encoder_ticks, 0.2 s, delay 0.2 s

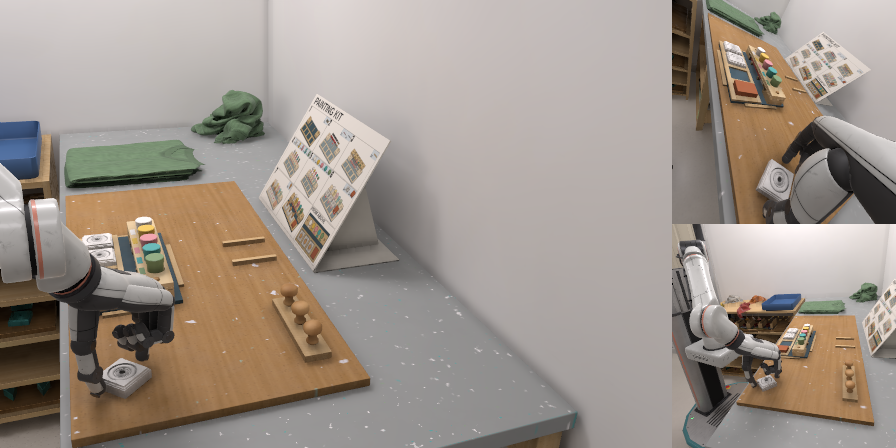R joints 38 25 96 17 81 -136, 558 -216 845, 0 0 -100, 55 84 0, 44, tips 22 21 177, 21 111 178, 9 62 105, -14 57 94, -31 55 84. Torso joints 391. Base. Camera 733 -1030 1416, 14 91 -40, 99 -14 4
2475,2335,3138,2243,2968,500,44,22,21,177,21,111,178,9,62,105,-14,57,94,-31,55,84,391,0,0,2048

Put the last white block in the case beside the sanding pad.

2475,2336,3143,2249,2959,502,43,22,23,177,21,110,178,9,62,105,-15,57,93,-30,55,84,391,0,0,2048
